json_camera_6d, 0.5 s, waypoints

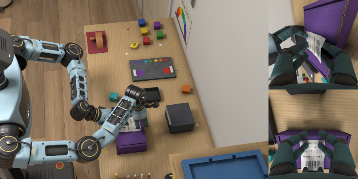R 32 146 1644, 13 57 81, 16 79 -59, 25, tips 18 -21 131, 19 20 131, -19 20 130, -19 -21 131. L -54 148 1625, 76 27 58, -62 54 56, 30, tips 18 25 131, 19 -21 131, -19 -20 131, -19 24 131. Base. Camera 1492, 2 -59 -80
{"right": {"position": [0.032, 0.146, 1.644], "rotation": [0.979, -0.204, -0.010, 0.159, 0.794, -0.586], "gripper": 0.025, "thumb": [0.018, -0.021, 0.131], "index": [0.019, 0.020, 0.131], "middle": [-0.019, 0.020, 0.130], "ring": [-0.019, -0.021, 0.131]}, "left": {"position": [-0.054, 0.148, 1.625], "rotation": [0.162, 0.796, -0.583, -0.623, 0.541, 0.565], "gripper": 0.030, "thumb": [0.018, 0.025, 0.131], "index": [0.019, -0.021, 0.131], "middle": [-0.019, -0.020, 0.131], "ring": [-0.019, 0.024, 0.131]}, "base": [0.000, 0.000, 0.000]}

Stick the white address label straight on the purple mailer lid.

{"right": {"position": [0.033, 0.149, 1.647], "rotation": [0.979, -0.205, -0.016, 0.158, 0.797, -0.584], "gripper": 0.025, "thumb": [0.018, -0.020, 0.131], "index": [0.019, 0.021, 0.131], "middle": [-0.019, 0.022, 0.132], "ring": [-0.019, -0.022, 0.131]}, "left": {"position": [-0.061, 0.148, 1.623], "rotation": [0.159, 0.796, -0.584, -0.627, 0.539, 0.562], "gripper": 0.013, "thumb": [0.018, 0.018, 0.129], "index": [0.019, -0.007, 0.127], "middle": [-0.019, -0.006, 0.127], "ring": [-0.019, 0.012, 0.128]}, "base": [0.000, 0.000, 0.000]}
